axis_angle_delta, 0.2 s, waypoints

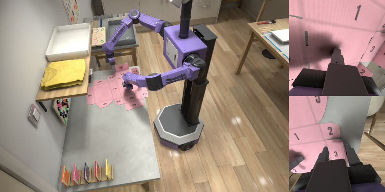R 535 -294 80, -1 8 -100, 1 -100 -8, 52. L 464 -85 16, 1 -44 -90, 1 -90 44, 0. Base. Camera 616 1045 1150, -16 -65 -74, -95 30 -6

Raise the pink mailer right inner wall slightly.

right position: 3.4 0.2 -3.8; rotation: 0.45 -0.88 0.13 0.4; gripper: 5.2
left position: -0.1 -0.1 -0.9; rotation: 0.63 0.70 -0.34 0.5
base: 0.0 0.0 0.0
